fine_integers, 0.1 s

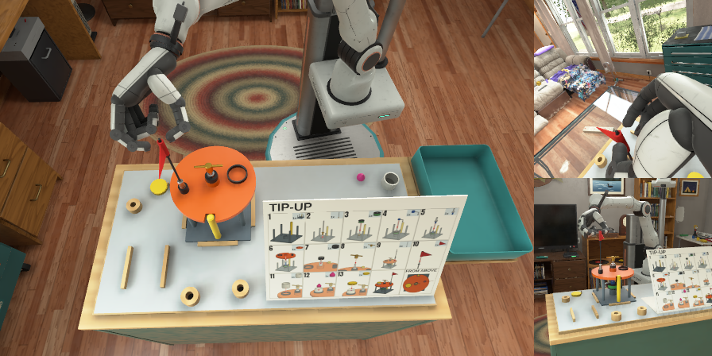R 502 -624 343, 77 16 -61, 21 -98 0, 16, tips 24 40 154, 25 93 157, 9 62 106, -14 57 94, -30 56 85. Camera 920 -484 892, -48 9 -87, 20 98 -1
50177,-62380,34333,-27300,-2866,-13337,1600,2427,4014,15435,2457,9329,15656,920,6159,10564,-1389,5723,9398,-2991,5568,8458

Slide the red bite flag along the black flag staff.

50899,-62004,33618,-27316,-2781,-13337,1578,2435,4074,15439,2451,9265,15583,917,6160,10576,-1392,5722,9392,-3025,5528,8416
